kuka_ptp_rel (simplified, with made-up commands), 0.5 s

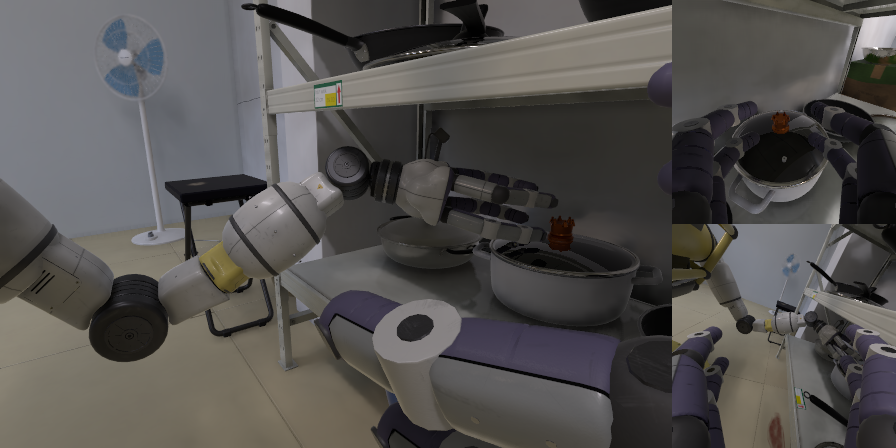R joints 2 40 37 131 131 -77 18, 488 -365 295, 22 97 -7, 91 -18 37, 202, tips 29 -117 235, 29 116 235, -29 116 235, -29 -116 235. L joints 54 -5 -19 88 -133 52 -122, 1005 -122 183, 59 -78 -19, -80 -60 0, 88, tips 29 57 235, 29 -57 235, -29 -57 234, -29 57 235. Torso joints 103. Camera 285 -424 352, 63 73 -26, 75 -66 -3

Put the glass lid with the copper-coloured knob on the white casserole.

R: PTP_REL {A1 -0.05, A2 -0.04, A3 -0.09, A4 -0.03, A5 -0.06, A6 -0.02, A7 -0.06}
L: PTP_REL {A1 -10.14, A2 3.50, A3 0.01, A4 18.17, A5 -3.49, A6 5.59, A7 6.15}
L: GRIP(89.7)
